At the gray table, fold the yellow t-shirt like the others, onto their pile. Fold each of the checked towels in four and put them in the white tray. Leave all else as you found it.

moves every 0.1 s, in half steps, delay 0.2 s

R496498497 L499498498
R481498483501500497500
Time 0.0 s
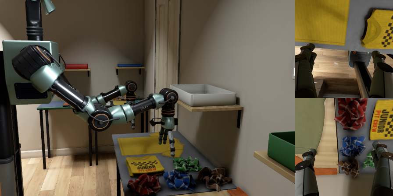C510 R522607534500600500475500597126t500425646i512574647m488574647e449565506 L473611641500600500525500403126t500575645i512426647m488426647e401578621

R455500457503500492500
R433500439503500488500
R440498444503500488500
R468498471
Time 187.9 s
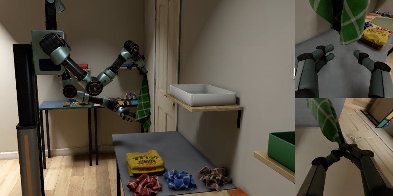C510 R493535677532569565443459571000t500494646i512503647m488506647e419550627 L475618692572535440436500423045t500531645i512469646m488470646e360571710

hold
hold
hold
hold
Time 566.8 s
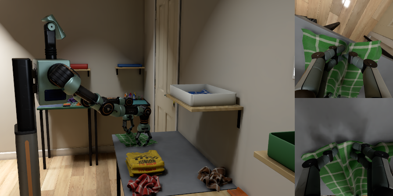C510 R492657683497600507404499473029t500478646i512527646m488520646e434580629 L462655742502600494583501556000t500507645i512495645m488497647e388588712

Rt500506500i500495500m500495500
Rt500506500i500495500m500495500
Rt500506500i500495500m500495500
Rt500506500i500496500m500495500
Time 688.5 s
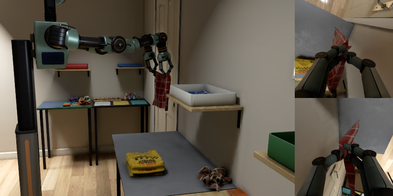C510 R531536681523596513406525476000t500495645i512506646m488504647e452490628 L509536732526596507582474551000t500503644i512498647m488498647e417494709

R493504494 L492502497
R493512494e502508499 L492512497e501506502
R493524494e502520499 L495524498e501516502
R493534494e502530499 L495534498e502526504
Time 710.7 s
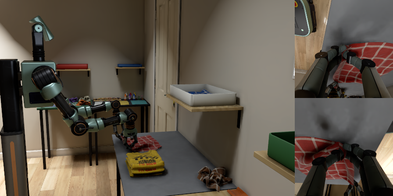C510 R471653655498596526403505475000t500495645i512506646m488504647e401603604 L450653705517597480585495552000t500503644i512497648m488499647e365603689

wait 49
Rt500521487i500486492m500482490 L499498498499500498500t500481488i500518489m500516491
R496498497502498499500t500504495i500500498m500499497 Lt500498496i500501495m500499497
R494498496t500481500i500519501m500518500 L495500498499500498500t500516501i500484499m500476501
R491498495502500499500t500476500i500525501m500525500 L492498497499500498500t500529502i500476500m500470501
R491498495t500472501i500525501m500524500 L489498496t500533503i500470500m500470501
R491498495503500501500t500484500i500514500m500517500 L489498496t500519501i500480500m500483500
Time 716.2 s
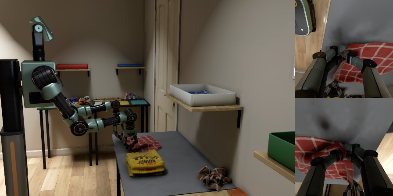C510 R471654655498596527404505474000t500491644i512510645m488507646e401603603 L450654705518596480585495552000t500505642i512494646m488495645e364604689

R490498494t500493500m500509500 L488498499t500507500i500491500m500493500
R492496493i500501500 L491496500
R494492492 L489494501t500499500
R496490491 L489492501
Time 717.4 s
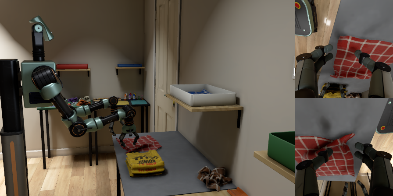C510 R470645651498597525403505474051t500465645i512533647m488533646e400604603 L446645707518597481585495552050t500534646i512467647m488467647e363604689

R548450513485500501500 L543450526510500513500
R552458515485500501500 L548458526510502511500
R553468519488500499500 L550466525509502509500
R551476518490500498500 L545476525509500505500
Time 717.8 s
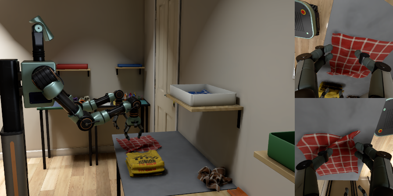C510 R478635652497599516403501474051t500465645i512533647m488533646e410596608 L453635712509599487585499552050t500534646i512467647m488467647e375596693

R531486510 L527486516
hold
L497496499500500500500
L496498497
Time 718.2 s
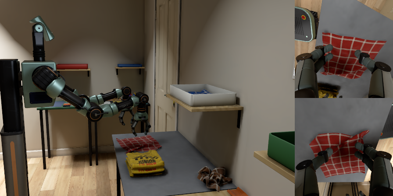C510 R489630656497600508403500474051t500465645i512533647m488533646e421584612 L462630717505600492586500551050t500534646i512467647m488467647e384586697

hold
hold
hold
R497500499 L500498500
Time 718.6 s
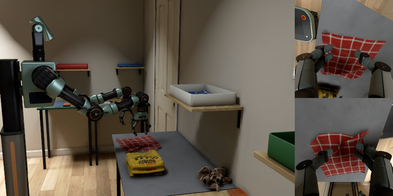C510 R488630655498600509403500474051t500465645i512533647m488533646e421585612 L462630717505600492586500551050t500534646i512467647m488467647e384585697

R497500499
hold
L497500499
hold
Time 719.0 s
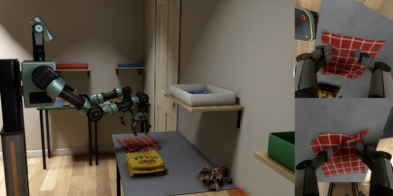C510 R488630655498600509403500474051t500465645i512533647m488533646e421585612 L463630717505600492586500551050t500534646i512467647m488467647e385585697

hold
B504500500
B513500500
B523500500
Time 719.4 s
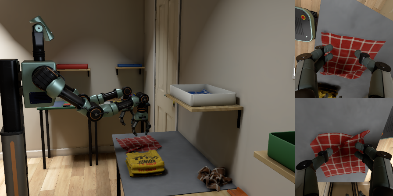C510 R488630656498600509403500474051t500465645i512533647m488533646e421585612 L463630717505600492586500551050t500534646i512467647m488467647e385585697

B525500500
B517500500
hold
hold
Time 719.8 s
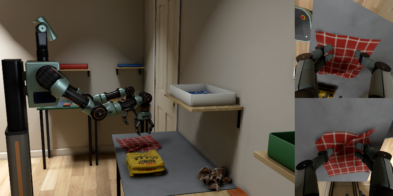C510 R495630658498600509403500474051t500465645i512533647m488533646e428584615 L470630720505600492586500551050t500534646i512467647m488467647e392585700

hold
hold
hold
hold
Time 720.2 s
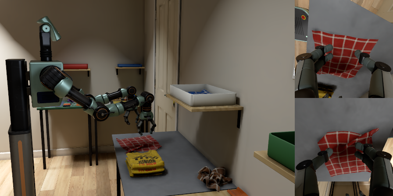C510 R496629659498600509403500474051t500465645i512533647m488533646e429585616 L470630720505600492586500551050t500534646i512467647m488467647e393586700

hold
hold
hold
hold
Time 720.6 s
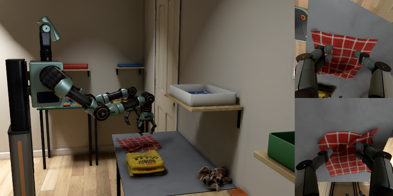C510 R497630659497600509403500474051t500465645i512533647m488533646e429584616 L471631720505600492586500551050t500534646i512467647m488467647e393585701

R496514495497508499500 L501512497501502502500
R496532491497514499500t500506499i500496499m500496499 L506526495503502501500
R491544486496518500500t500503500i500497500m500497500 L506534490504502503500
R491542486497518499500t500507499i500494499m500494499 L505536491504502503500
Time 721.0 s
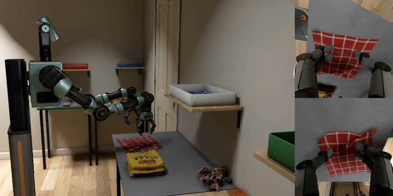C510 R497631659498600508403500476051t500465645i512533647m488533646e429585616 L471631720504600492586500551050t500534646i512467647m488467647e393585701

R490546489497514499500t500500501i500500501m500501500 L503538492504502500500
R494546492497510499500m500501501 L501538493
R495548494 L501540493
R495548494t500499500 L502540495500500500500
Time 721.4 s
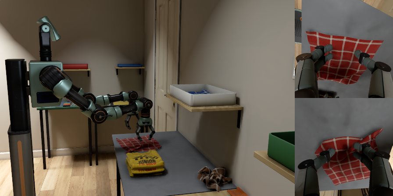C510 R495641656499600506401500488041t500471645i512529646m488529646e426588614 L473639719503600495587500550050t500534646i512467647m488467647e394584699

R496550495 L500542496
R495546498 L500540496
R494532505 L498538496
R491514513 L498532496
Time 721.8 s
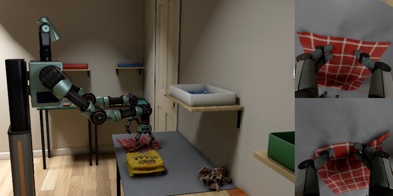C510 R495651655499600505401500490045t500469646i512531647m488531647e425590613 L473648717503600495587500550050t500534646i512467647m488467647e395583700

R491502518 L496524497
R491500518 L496512497
R494498512 L497504499
R495498504500502500500
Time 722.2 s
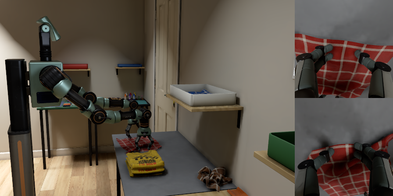C510 R494656658499600505401500490045t500469646i512531647m488531647e425589614 L474656717503600495587500550050t500534646i512467647m488467647e396581700

L497496499
R496498497500500500500
hold
R497498499
